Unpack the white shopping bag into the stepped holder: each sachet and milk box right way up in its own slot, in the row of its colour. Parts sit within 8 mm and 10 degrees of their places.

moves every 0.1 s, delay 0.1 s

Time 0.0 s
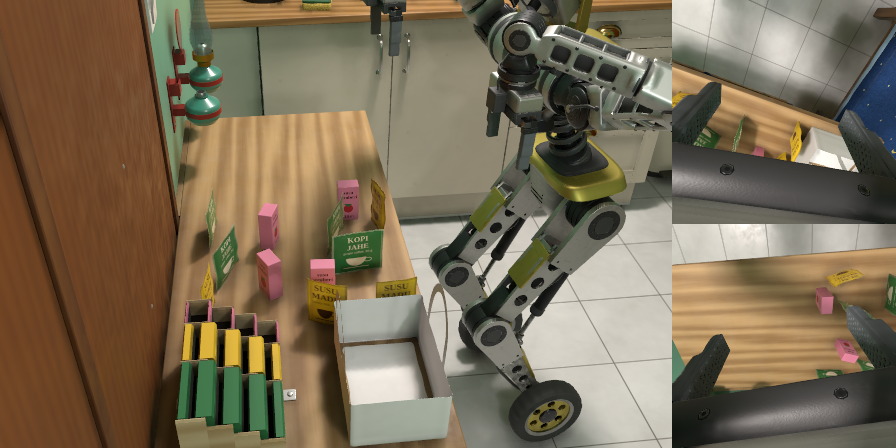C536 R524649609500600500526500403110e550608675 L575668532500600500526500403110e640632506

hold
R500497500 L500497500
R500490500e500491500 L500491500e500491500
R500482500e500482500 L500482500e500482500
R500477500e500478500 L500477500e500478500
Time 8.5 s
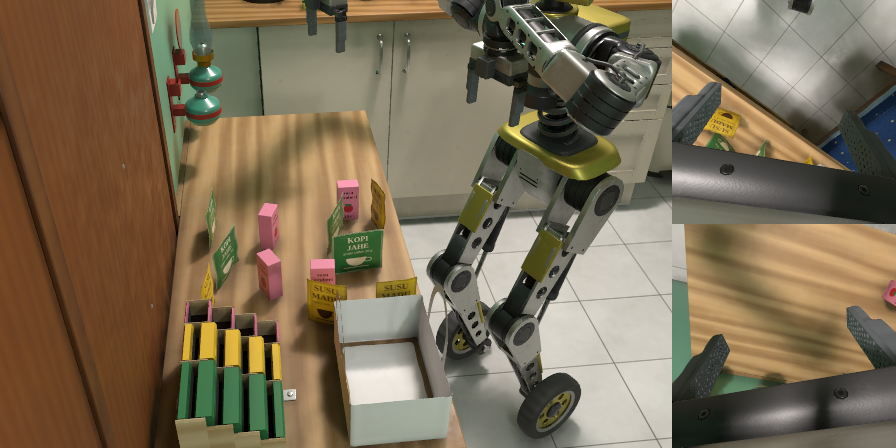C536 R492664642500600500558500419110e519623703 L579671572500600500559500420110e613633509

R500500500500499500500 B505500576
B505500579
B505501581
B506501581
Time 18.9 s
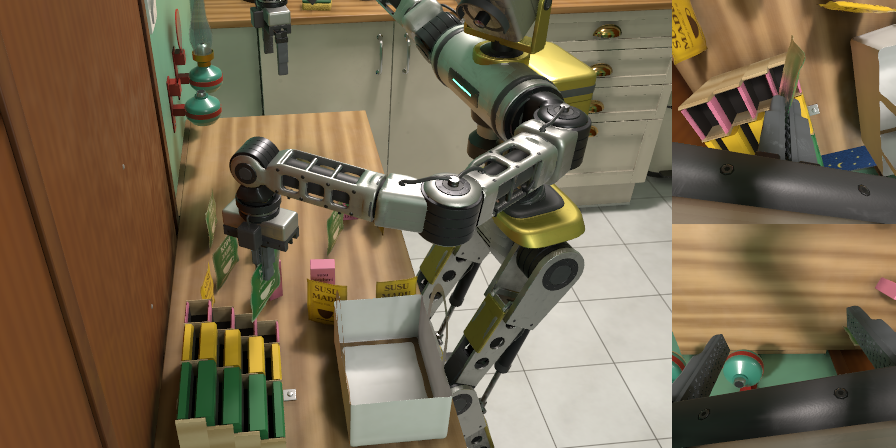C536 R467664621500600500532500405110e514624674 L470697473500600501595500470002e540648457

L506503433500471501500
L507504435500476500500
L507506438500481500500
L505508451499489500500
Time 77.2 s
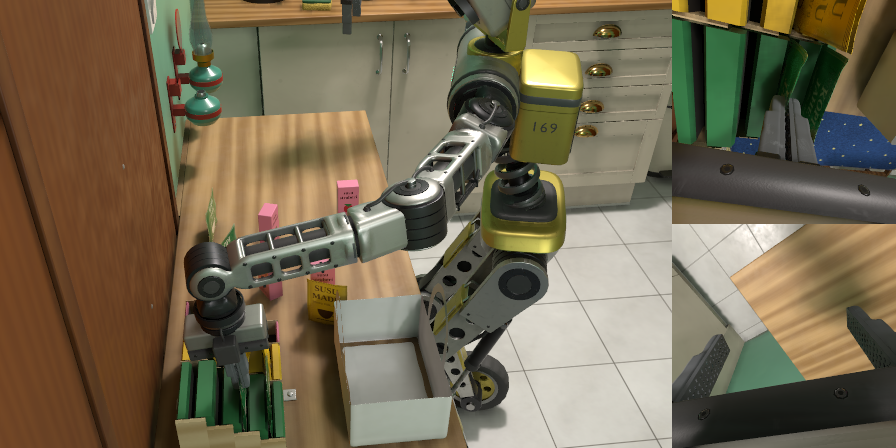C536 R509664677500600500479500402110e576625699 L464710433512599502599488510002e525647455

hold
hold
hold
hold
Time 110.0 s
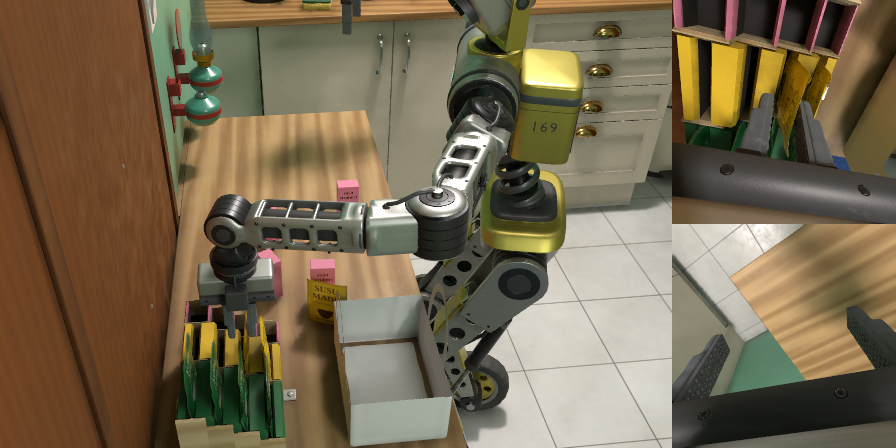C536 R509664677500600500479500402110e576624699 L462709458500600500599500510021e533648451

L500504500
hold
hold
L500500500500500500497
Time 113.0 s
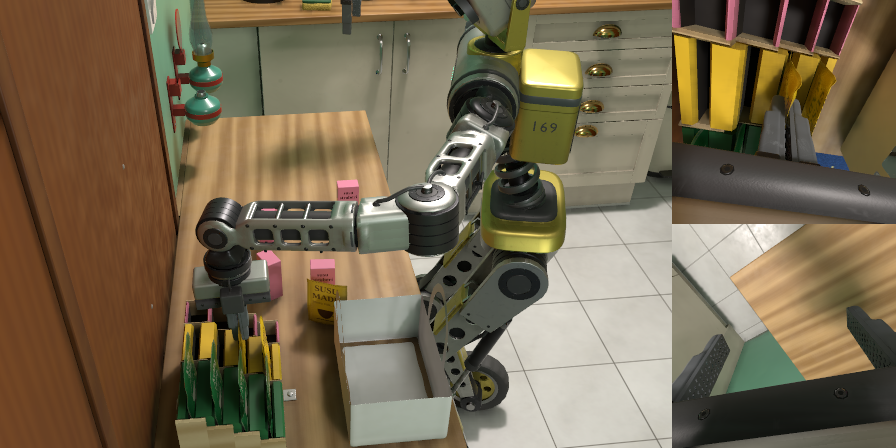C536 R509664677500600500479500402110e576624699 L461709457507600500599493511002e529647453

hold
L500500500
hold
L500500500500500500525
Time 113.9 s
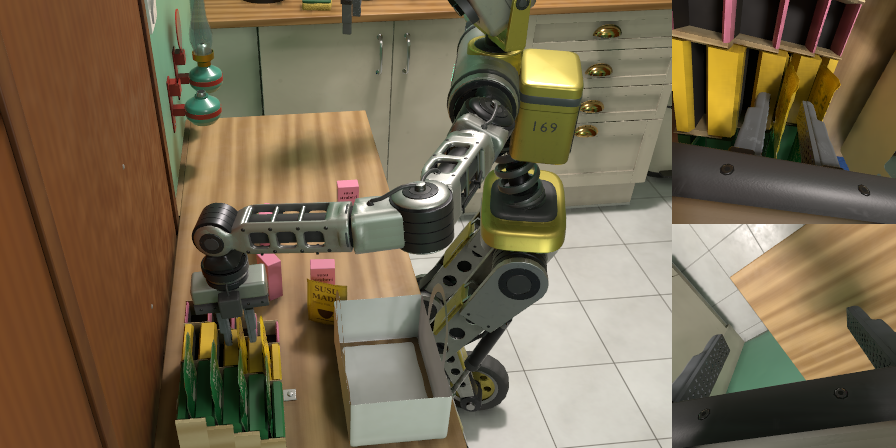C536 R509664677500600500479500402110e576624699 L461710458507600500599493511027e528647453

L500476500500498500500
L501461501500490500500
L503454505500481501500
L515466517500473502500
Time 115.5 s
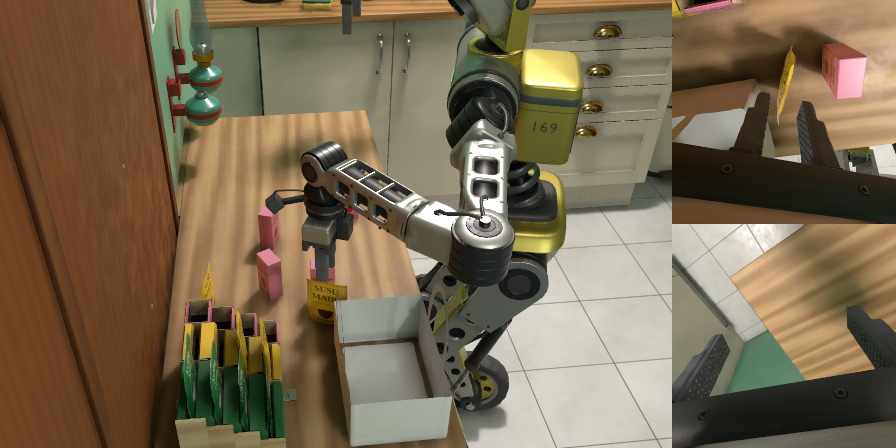C536 R509664677500600500479500402110e576624698 L495707495500600500528500596027e548656447

L500500500
L500501500500500500497
L501508500500500500496
L501515499
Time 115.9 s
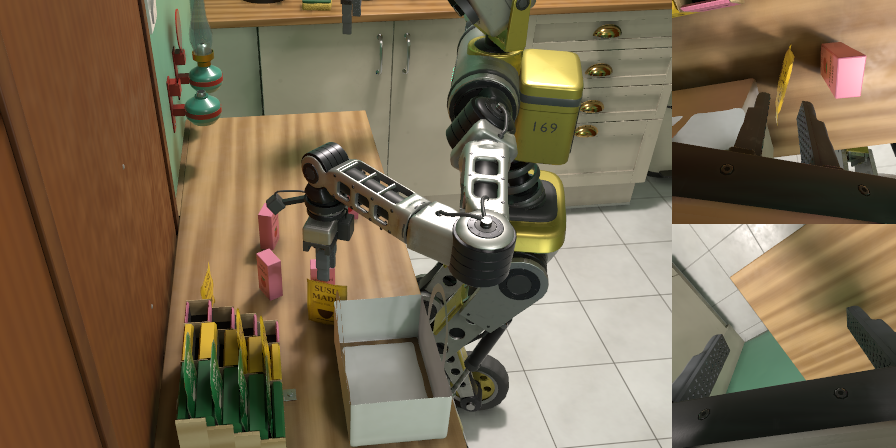C536 R509664677500600500479500402110e576624698 L495707495500600500528500596023e549657447

L501523499500500500497
L501528500
L501525500500500500497
L500519500
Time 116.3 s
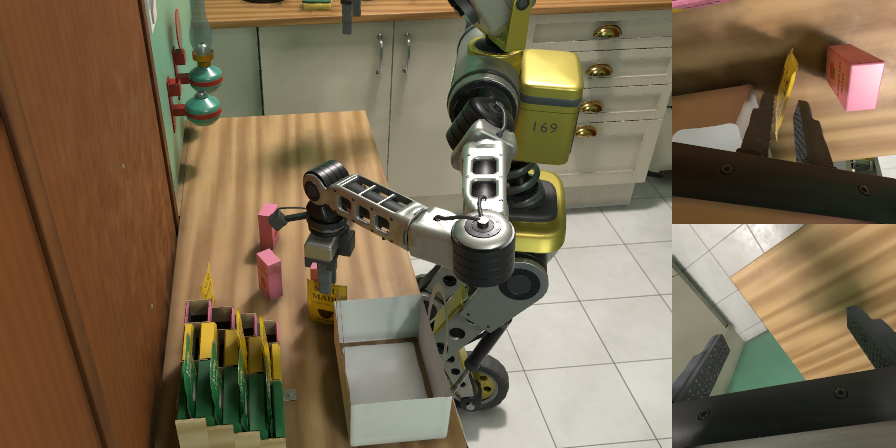C536 R509664677500600500479500402110e576624698 L495718495500600500528500596017e549656447

L500510500500500500497
hold
L500500500500500500497
hold
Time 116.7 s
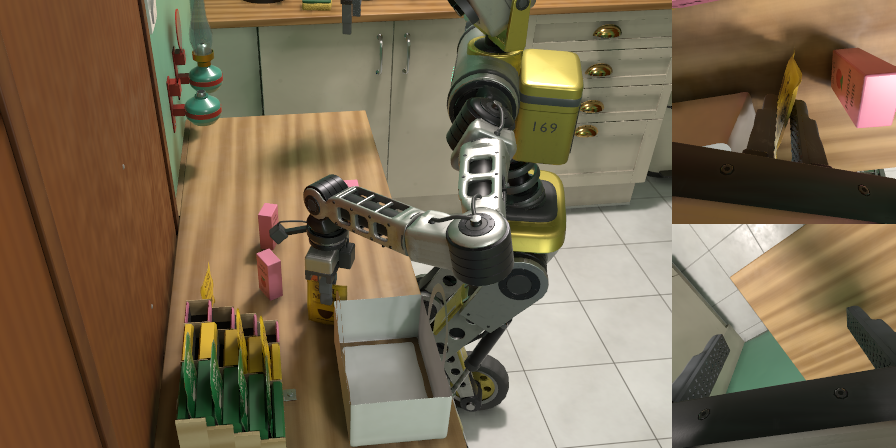C536 R509664677500600500479500402110e576624698 L495722495500600500528500596011e548656447

L500500500500500500497
hold
L500500500500500500497
hold
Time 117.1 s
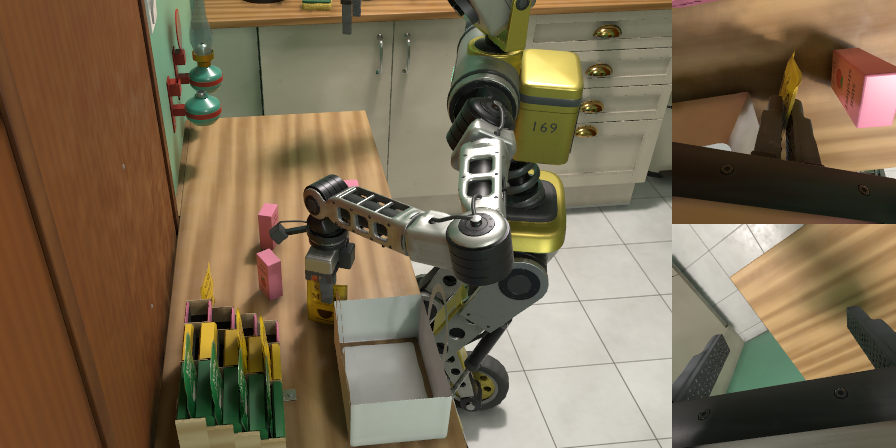C536 R509664677500600500479500402110e576624698 L495722495500600500528500596002e548656447

hold
hold
hold
L500487500
L500472500500501501500
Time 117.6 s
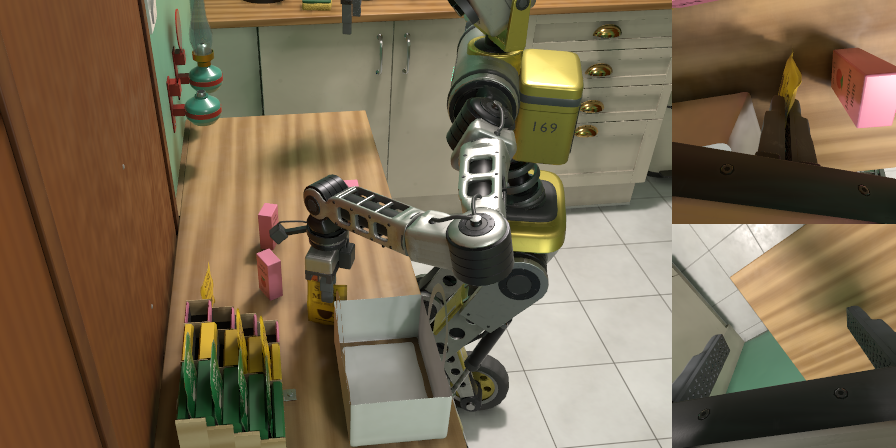C536 R509664677500600500479500402110e576624698 L495721495500600500528500596002e549656447

L499457500500506501500
L498447499500513500500
L494446497500523499500
L489449494500532499500
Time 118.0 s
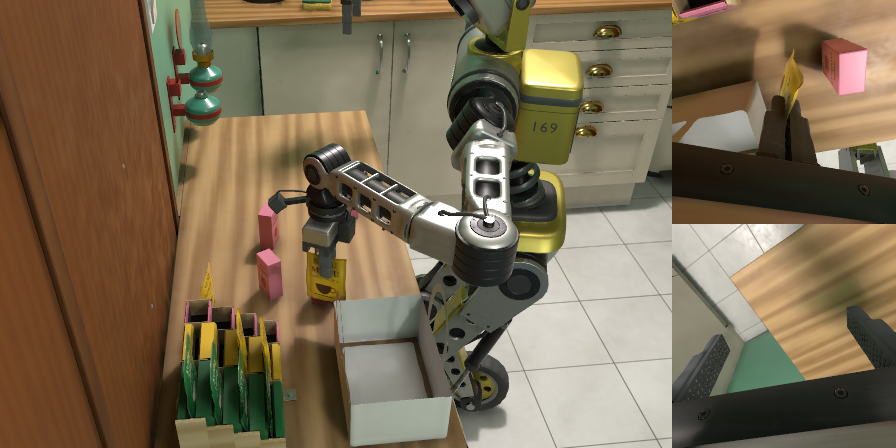C536 R509664677500600500479500402110e576624698 L495701494499600501542500591002e548655447

L482456491500537500500
L476464488499537500500
L469474483499537500500
L463482479500536500500
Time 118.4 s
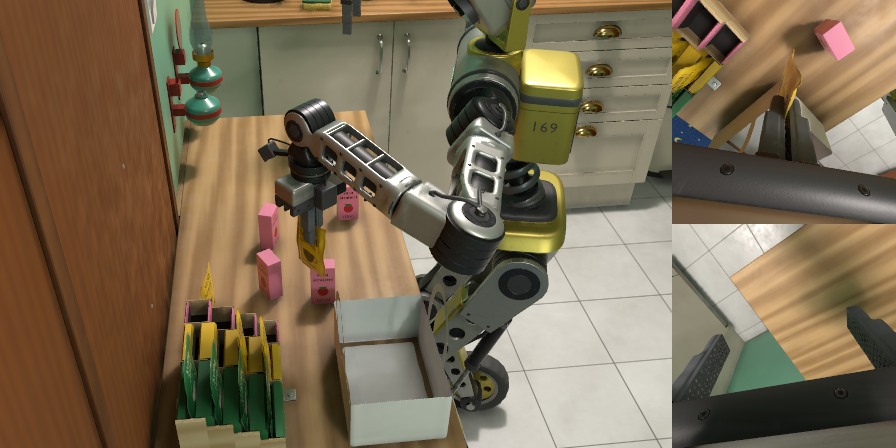C536 R509664677500600500479500402110e576624698 L486683490500600500583500556002e540649449

L456490475500534500500
L450497470499529500500
L450500463499517500500e475485512
L455503457500506501500e477485512
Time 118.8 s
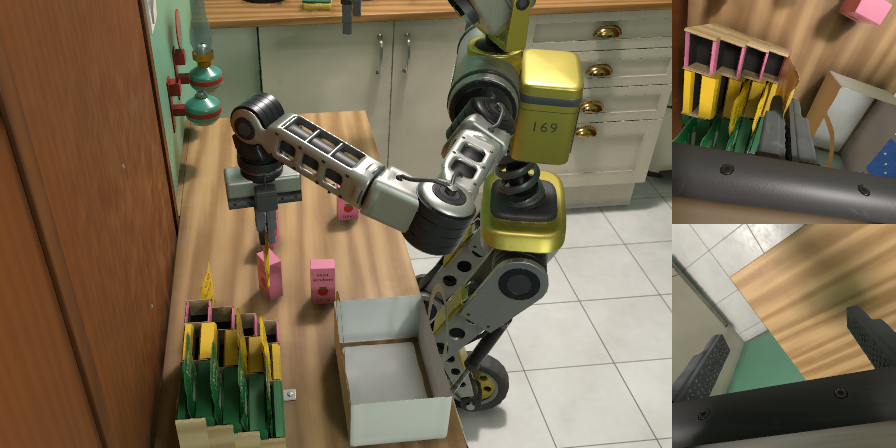C536 R509664677500600500479500402110e576624698 L466679478501600501599499513002e529643453

L468509453
L481516453499500501500
L491524468
L497526485
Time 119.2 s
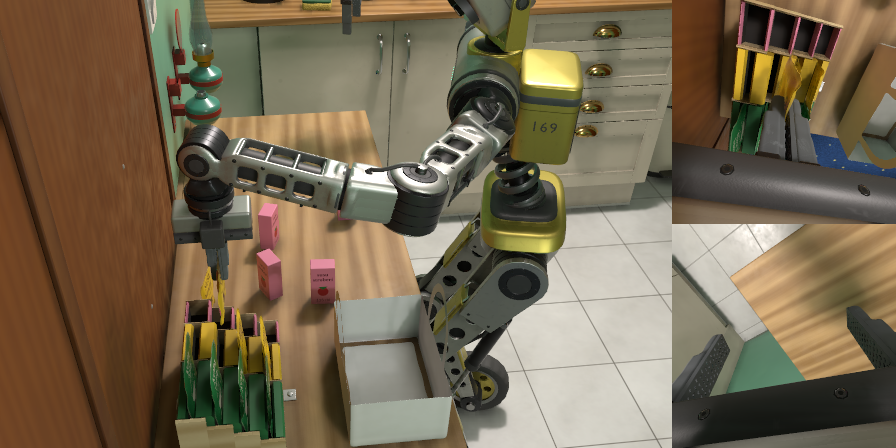C536 R509664677500600500479500402110e576624698 L453684458500600501599499511002e524642456

L499517495
hold
L500501500
hold
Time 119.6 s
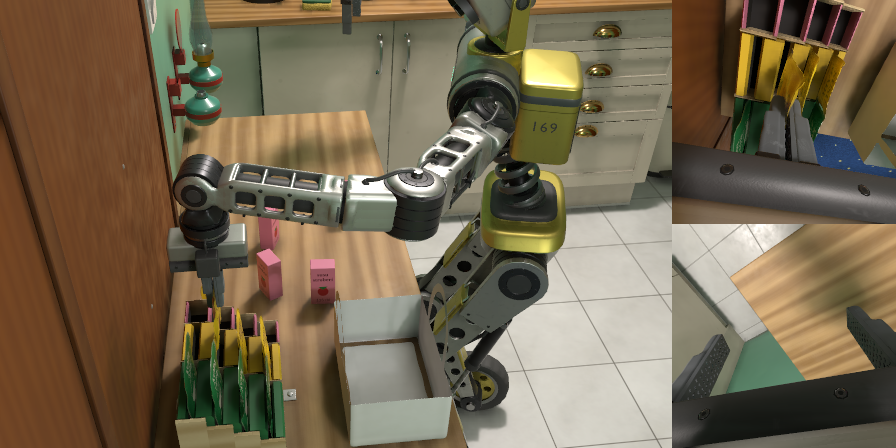C536 R509664677500600500479500402110e576624698 L453690456500600501599500510002e525643455

hold
hold
L499508503491500499500
L499515505484500499500
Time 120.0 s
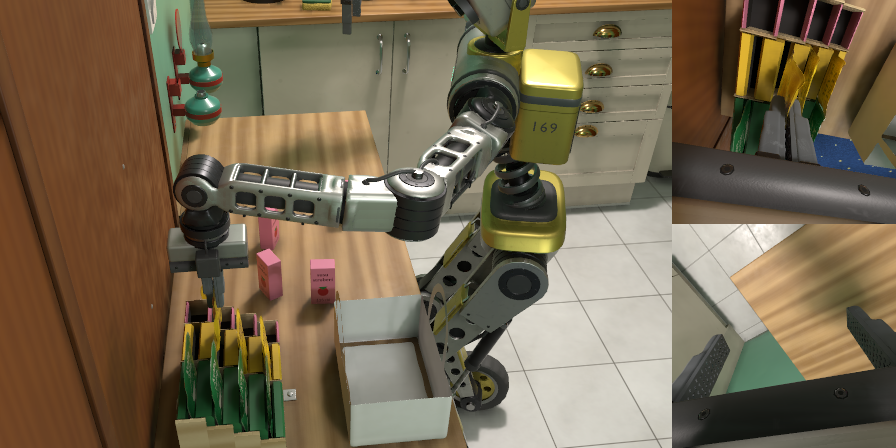C536 R509664677500600500479500402110e576624698 L453690456500600499599500511002e524643455

L498517505489500499500
L498515503
L499512503
L500510503502500500500
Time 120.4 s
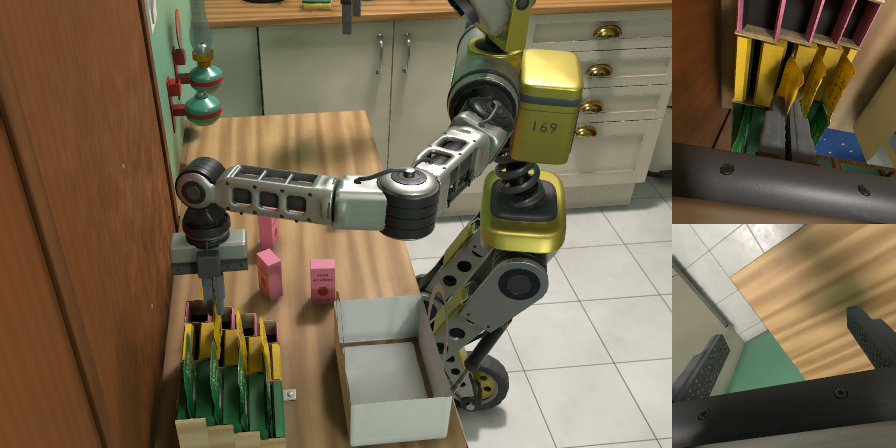C536 R509664677500600500479500402110e576624698 L452697458502599485599500511002e523644456

L499511499507500498500
L499513494510499496500
L500514494509500496500
L500513496507500497500
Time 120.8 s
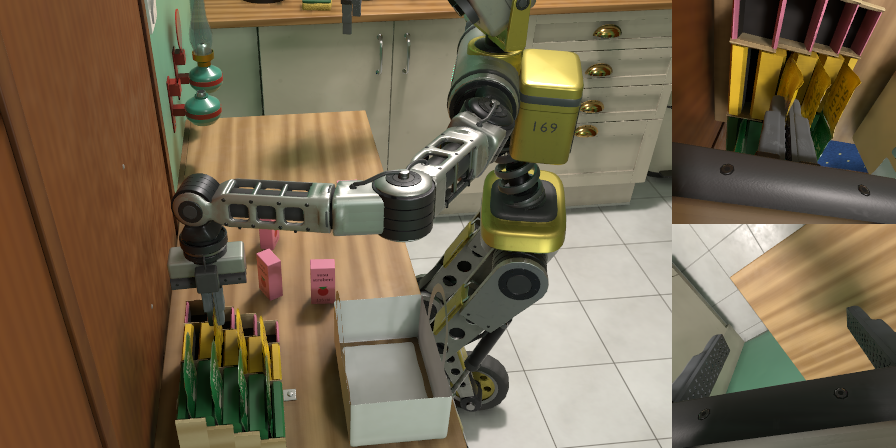C536 R509664677500600500479500402110e576624698 L452703457505600496599495511002e521645457

L499507498504500498500
L499502499
hold
hold
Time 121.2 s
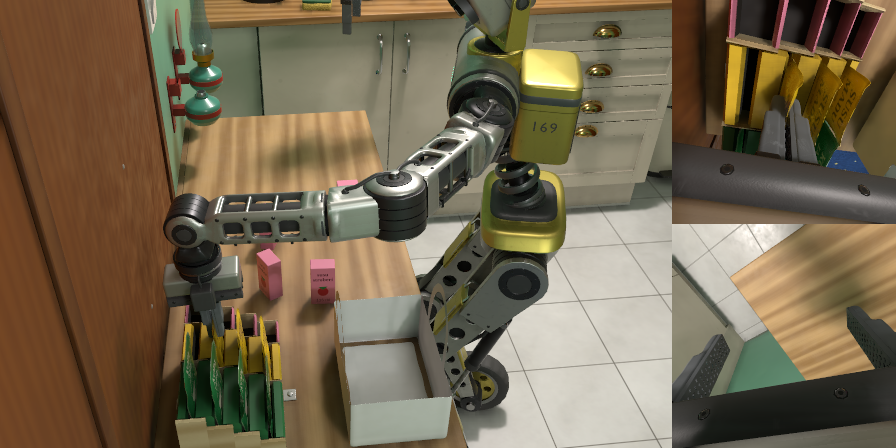C536 R509664677500600500479500402110e576624698 L452705456508600501599492511002e519646458

hold
L501500500500500500525
hold
hold
hold
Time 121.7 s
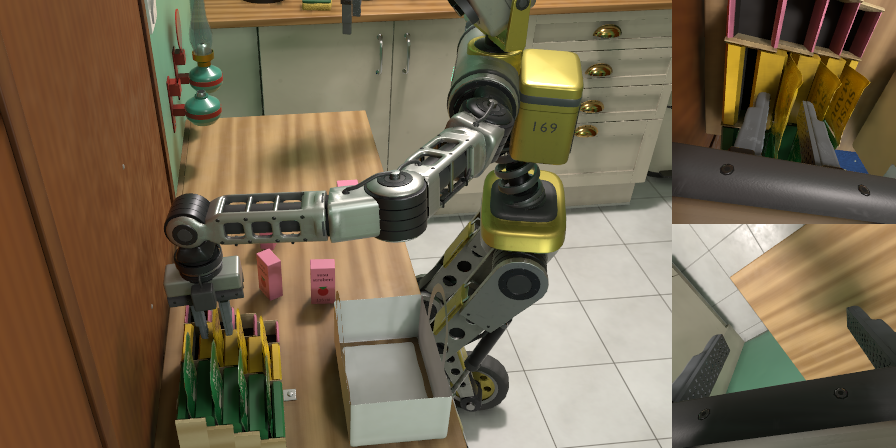C536 R509664677500600500479500402110e576624698 L452705456508600501599492510027e520646458

L499498501
L499489506500499500500
L498480516500498500500
L496479535500493500500
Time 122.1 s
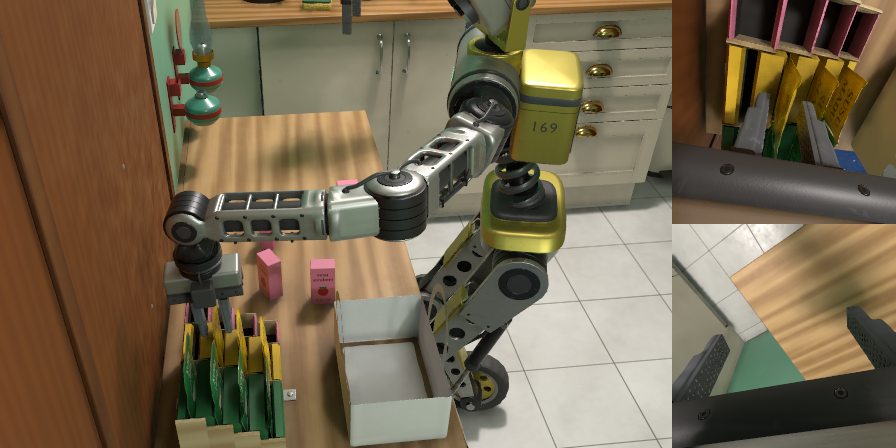C536 R509664677500600500479500402110e576624698 L452702458508600501599492512027e519645458

L495485554500488501500e493491506
L498493563500484501500e492491507
L503500565500481501500
L511504564500478501500
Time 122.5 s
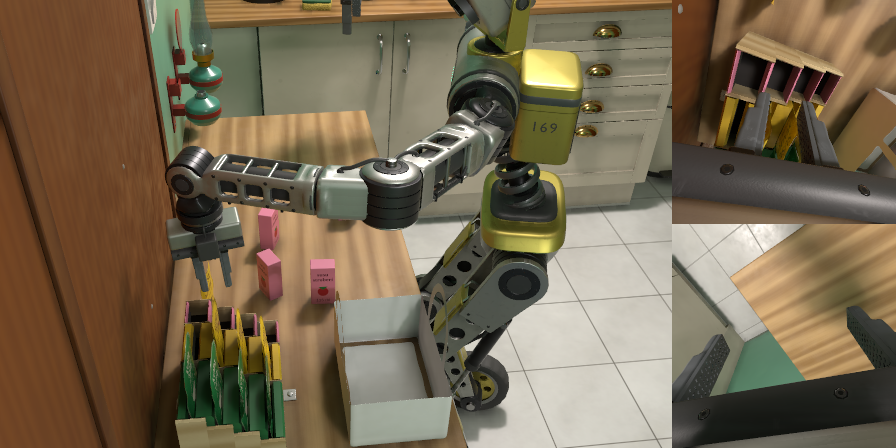C536 R509664677500600500479500402110e576624698 L450697482506600502595494531027e516641461

L519506562500476501500
L526507560500474501500
L531508558500473501500e495495505
L534509556500473500500
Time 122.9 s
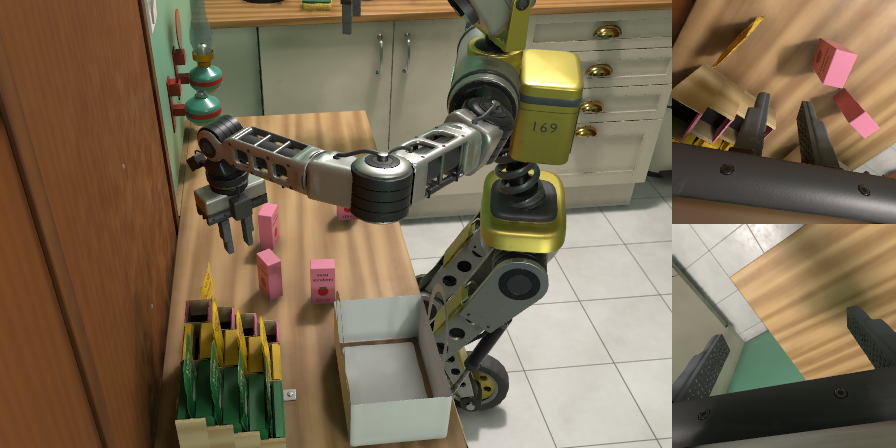C536 R509664677500600500479500402110e576624698 L460699510503600503577496563027e513640463

L535509555500473500500
L535509555499473501500
L535509555499473501500
L535508555500473500500e475490531
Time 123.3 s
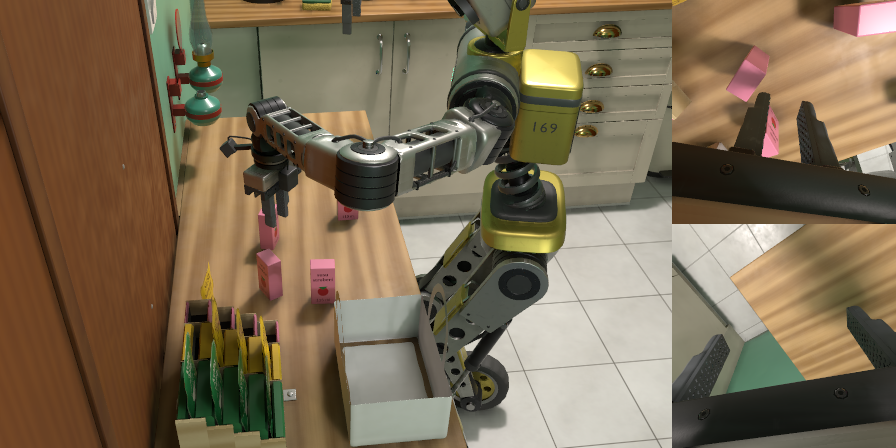C536 R509664677500600500479500402110e576624698 L475703534501600502546498589027e505638471

L536508555500475500500e472490541
L536509555499477500500e471492548
L535509555499478500500e473493554
L534508554500481500500e478495558
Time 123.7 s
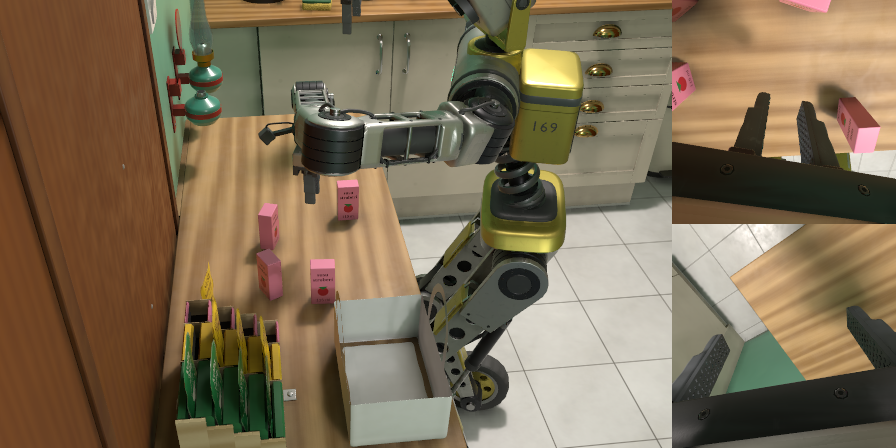C536 R509664677500600500479500402110e576624699 L491707559500600500511500599027e493634492

L533507551500484500500
L527506541500490499500
L519505530501495499500
L509502515501498500500
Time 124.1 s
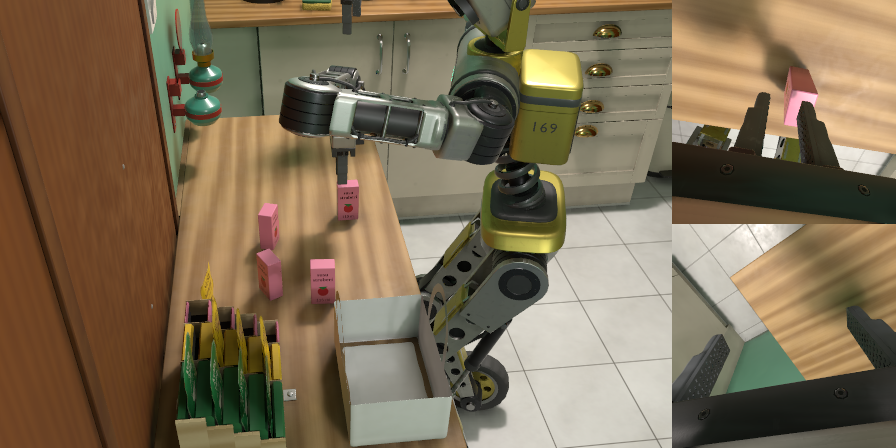C536 R509664678500600500479500402110e576624698 L504710579500600499492501600027e488634514

L502501504
L500500500
hold
L500500500500500500521
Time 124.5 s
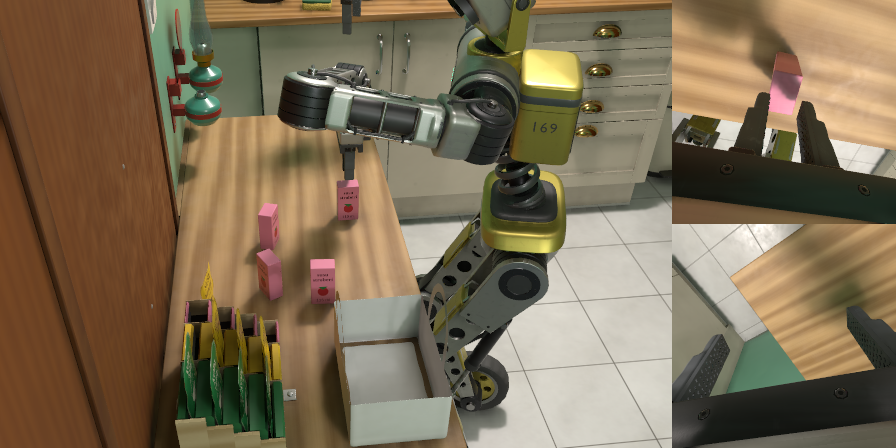C536 R509664677500600500479500402110e576624698 L506711581500600500491500600027e487634515

L499504499
L499507499500499500500
hold
hold
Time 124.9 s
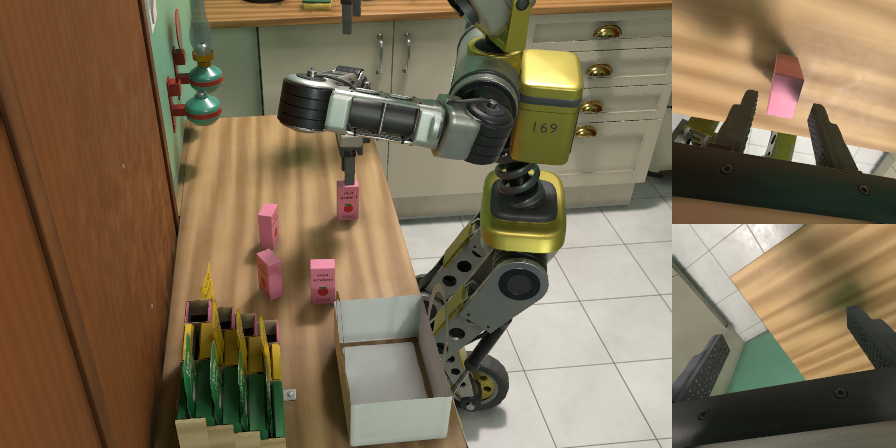C536 R509664677500600500479500402110e576624698 L506713581500600500490500599048e487635515

L500500500
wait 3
L500504500500500500497
L500509500500500500496
L500513500
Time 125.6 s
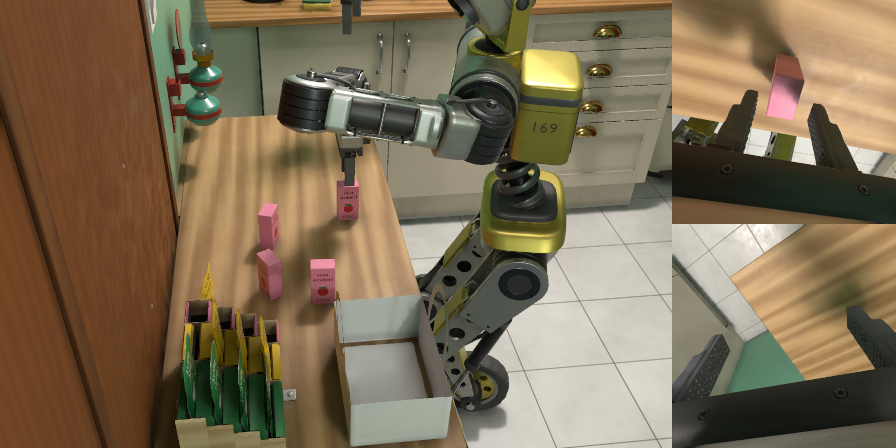C536 R509664677500600500479500402110e576625698 L506714581500600500490500599044e487636515

L500515500500501500497
L500513500
L500510500500500500497
L500506500
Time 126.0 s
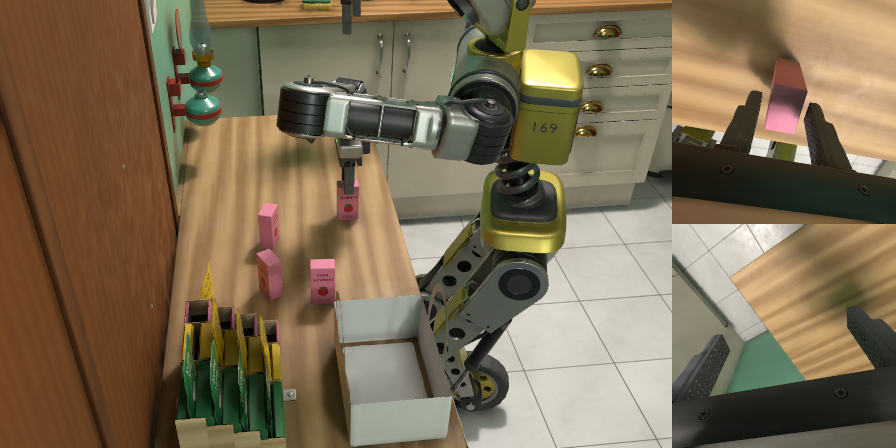C536 R509664677500600500479500402110e576624698 L505720581500600500491500600038e486639517

L500502500500500500497
hold
L500499500500500500497
hold
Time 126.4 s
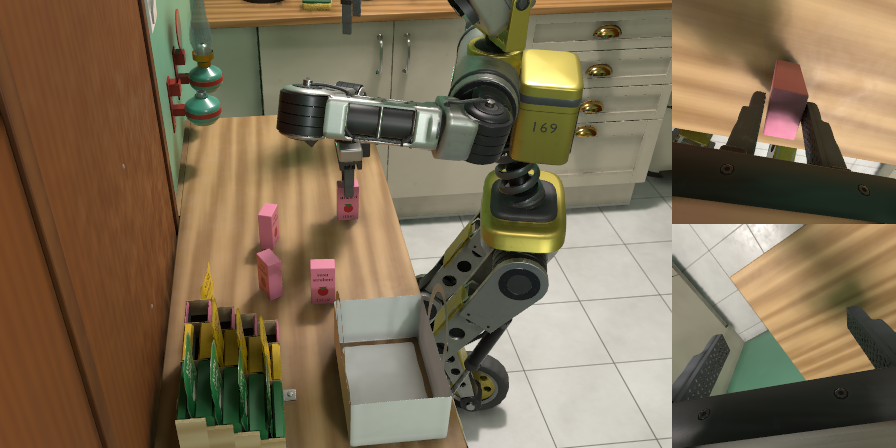C536 R509664677500600500479500402110e576624698 L505721581500600500490500600032e486640517

L500500500500500500497
hold
L500500500500500500497
hold
